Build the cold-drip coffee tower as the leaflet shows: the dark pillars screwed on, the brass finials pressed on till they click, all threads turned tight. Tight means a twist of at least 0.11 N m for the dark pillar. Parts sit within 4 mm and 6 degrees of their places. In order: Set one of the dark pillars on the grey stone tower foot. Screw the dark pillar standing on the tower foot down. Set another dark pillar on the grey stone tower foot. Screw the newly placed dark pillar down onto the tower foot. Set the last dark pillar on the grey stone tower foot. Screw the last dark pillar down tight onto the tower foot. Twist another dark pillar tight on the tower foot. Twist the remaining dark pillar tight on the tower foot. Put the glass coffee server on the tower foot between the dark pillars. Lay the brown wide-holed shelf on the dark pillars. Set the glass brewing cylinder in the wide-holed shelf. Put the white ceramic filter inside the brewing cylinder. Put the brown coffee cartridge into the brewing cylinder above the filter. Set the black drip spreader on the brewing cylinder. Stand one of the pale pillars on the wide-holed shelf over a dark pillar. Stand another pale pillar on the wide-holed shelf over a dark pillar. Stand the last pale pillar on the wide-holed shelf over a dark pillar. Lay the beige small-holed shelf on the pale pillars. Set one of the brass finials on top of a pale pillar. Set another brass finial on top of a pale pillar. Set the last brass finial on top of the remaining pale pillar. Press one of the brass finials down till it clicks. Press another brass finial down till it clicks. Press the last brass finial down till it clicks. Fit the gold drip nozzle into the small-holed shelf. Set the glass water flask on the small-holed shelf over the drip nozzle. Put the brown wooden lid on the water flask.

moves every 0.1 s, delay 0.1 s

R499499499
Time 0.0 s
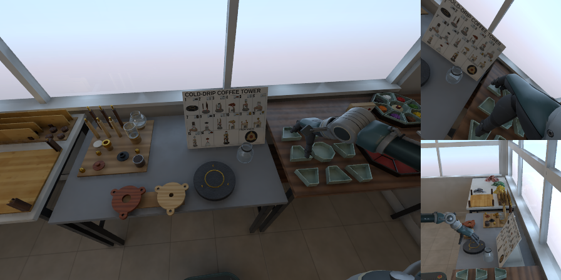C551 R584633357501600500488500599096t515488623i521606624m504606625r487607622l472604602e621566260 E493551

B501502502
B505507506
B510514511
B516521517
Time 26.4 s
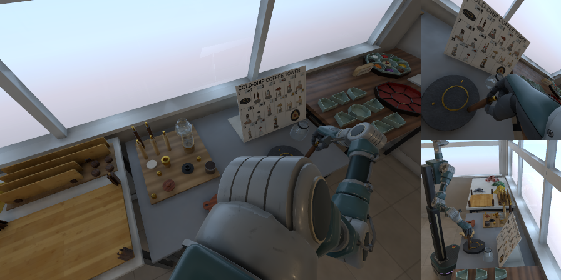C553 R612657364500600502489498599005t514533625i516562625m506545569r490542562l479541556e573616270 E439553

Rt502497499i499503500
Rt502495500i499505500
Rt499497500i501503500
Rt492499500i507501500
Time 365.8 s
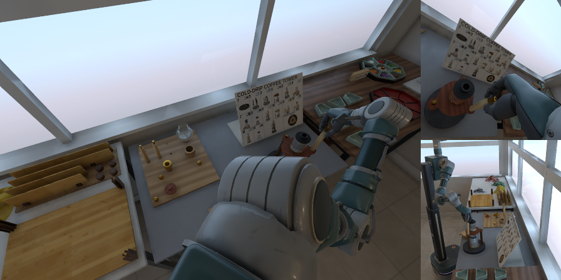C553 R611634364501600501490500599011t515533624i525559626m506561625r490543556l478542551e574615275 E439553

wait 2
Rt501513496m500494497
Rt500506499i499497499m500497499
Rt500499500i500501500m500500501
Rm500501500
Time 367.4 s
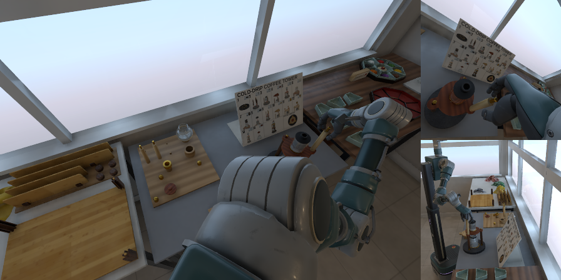C553 R611634364501600501490500599038t515521625i524574626m506573625r490541562l479539557e574615275 E439553

Rr500500502
R499494500r500500502l500500501
R499485500
R496472500r500500502
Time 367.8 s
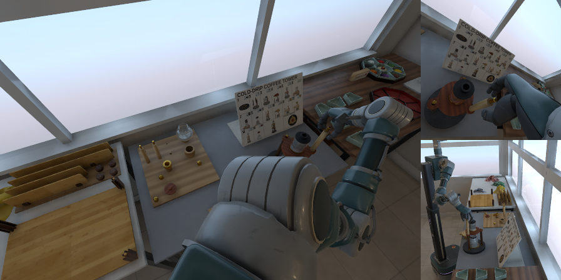C553 R611633364501600501490500599038t515520625i524574626m506574625r490541565l478539559e574615275 E439553

R492461500r500499501
R478463502500499500500
R459477504
R445492505500499500500
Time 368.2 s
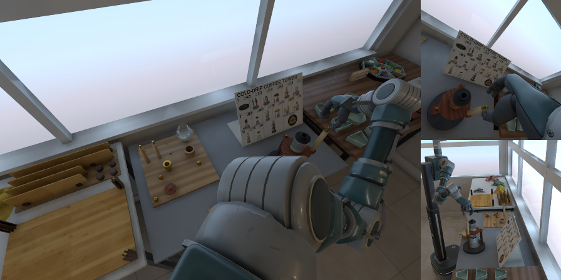C553 R604619365501600501489499599038t515520625i524574626m506574625r490540566l478539560e577611277 E439553

R441500505500499500500e482516503
R442504504e481516504
R443506504500498500500e482515504
R443509504
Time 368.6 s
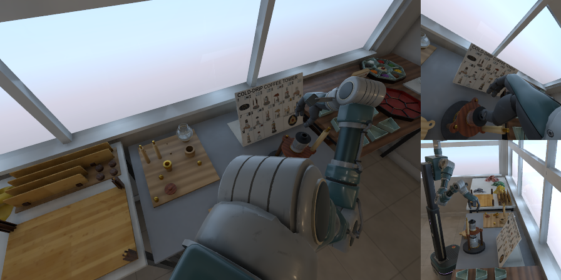C553 R581619367502600501488499599038t515520625i524574626m506574625r490540566l478539560e571617277 E439553

R443510504
R443510505500499500500
R443510505500498501500
R444511504500498501500
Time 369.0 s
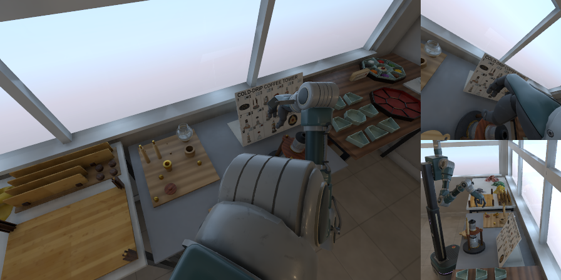C553 R558623369502600501486499599038t515520625i524574626m506574625r490540566l478539560e563623278 E439553

R444512504500498500500
R444512504
R444512504500499500500
R444512504500498501500
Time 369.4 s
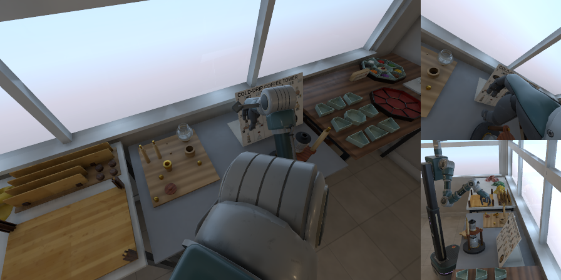C553 R534629371502600501484499599038t515520625i524574626m506574625r490540566l478539560e556627281 E439553

R444512504
R444513504500499500500
R445514504500499500500
R445514504500498500500
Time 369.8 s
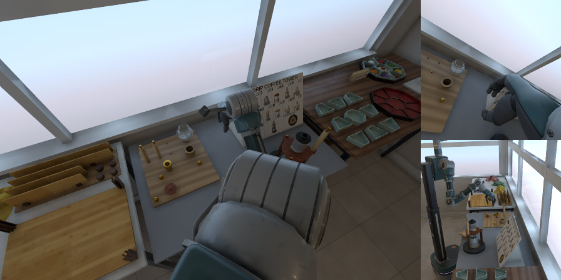C553 R511634373502600501482499598038t515520625i524574626m506574625r490540566l478539560e546630285 E439553

R445513503
R445513503500498500500
R445514503
R445515503501499501500
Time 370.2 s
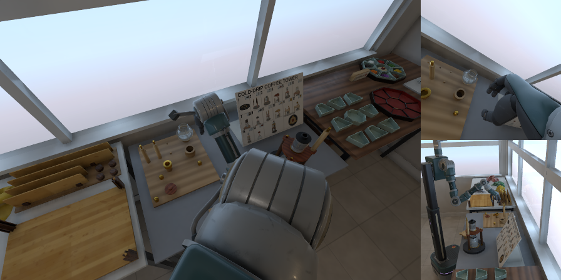C553 R488640375502600501479500598038t515520625i524574626m506574625r490540566l478539560e534633291 E439553

R446515503501499501500
R446515503
R446515503500498500500
R447516503
